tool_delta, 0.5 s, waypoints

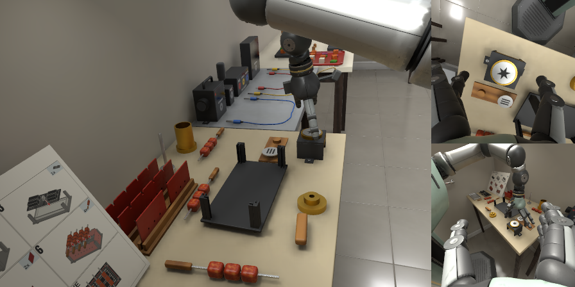R 462 202 959, -83 16 -53, -54 -2 84, 126, tips 0 -75 145, 23 74 147, 0 74 147, -23 74 147. L 218 416 880, 17 98 2, -11 4 -99, 124, tips 0 72 145, 23 -102 130, 0 -70 147, -23 -102 129. Base. Camera 515, -6 46 89, 99 12 0

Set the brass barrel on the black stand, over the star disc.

R500500500500500500500 L444490470498486575467t500485500i500499499m500520500r500500500
